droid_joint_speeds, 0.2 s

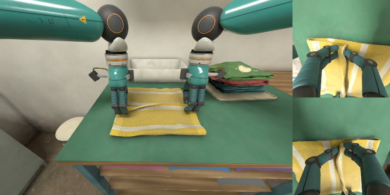R joints 77 45 -79 86 87 -80 -124, 467 -152 28, -11 -1 -99, -99 0 11, 14, tips 0 -17 144, 12 14 146, -12 15 146. L joints 73 35 -69 85 -101 88 63, 453 80 29, -10 0 -99, 99 1 -10, 14, tips 0 16 144, 12 -15 146, -12 -15 146. Torso joints 485. Base. Head 0 36. Camera 196 0 258, 81 0 -58, 0 -100 0

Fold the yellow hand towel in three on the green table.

[-0.02, 0.08, 0.00, 0.18, -0.18, 0.14, 0.14, 0.68, 0.000, -0.007, 0.001, 0.000, 0.024, -0.003, 0.000, 0.003, 0.004, -0.01, 0.06, -0.03, 0.18, -0.19, -0.09, 0.14, 0.68, 0.000, 0.007, 0.002, 0.000, -0.008, -0.002, 0.000, -0.003, 0.003, 0.000, 0.000, 0.000, 0.00, 0.00, 0.00]
